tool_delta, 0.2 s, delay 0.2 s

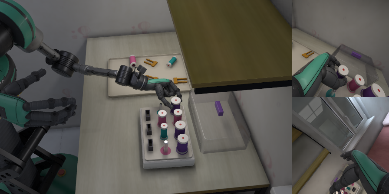R -207 440 465, 72 16 67, 67 10 -74, 96, tips 15 -12 123, 21 106 124, 4 106 125, -13 107 122, -28 104 102. L 90 842 797, 57 58 -58, -71 0 -70, 23, tips 16 -20 124, 15 -70 126, 6 -46 63, -10 -43 56, -22 -42 50. Base. Camera 946, -2 71 70, 100 3 0

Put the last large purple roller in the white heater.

R500500500 L519498478499499501508t500505500i500493500m500501505r500503503l501502504 B500500500
